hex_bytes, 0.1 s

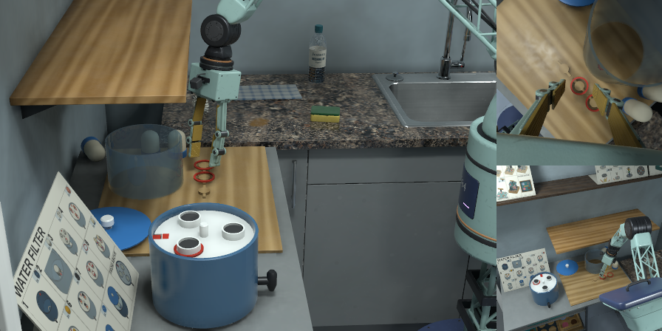R -115 867 1817, -14 98 -15, -69 2 73, 74. Camera 946, 0 45 90, 100 0 0

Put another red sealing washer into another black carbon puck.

7FD80980D800800800940
